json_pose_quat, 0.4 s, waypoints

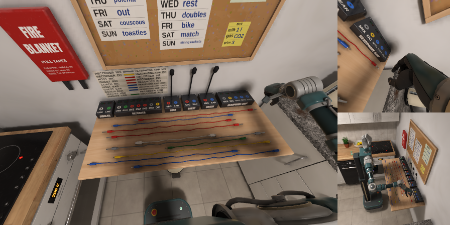R 508 -595 1075, 0 -43 -90, 100 -2 1, 9, tips 15 30 124, 15 64 125, 6 43 75, -10 40 66, -22 39 60. Base. Head -7 52. Camera 127 -16 1546, 62 -7 -78, -12 -99 0
{"arm": {"position": [0.508, -0.595, 1.075], "rotation": [0.156, 0.696, 0.684, -0.155], "gripper": 0.009, "thumb": [0.015, 0.030, 0.124], "index": [0.015, 0.064, 0.125], "middle": [0.006, 0.043, 0.075], "ring": [-0.010, 0.040, 0.066], "little": [-0.022, 0.039, 0.060]}, "base": [0.000, 0.000, 0.000], "head": [-0.121, 0.900]}

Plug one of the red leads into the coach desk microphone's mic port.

{"arm": {"position": [0.559, -0.594, 0.999], "rotation": [0.152, 0.695, 0.685, -0.158], "little": [-0.021, 0.039, 0.060]}}
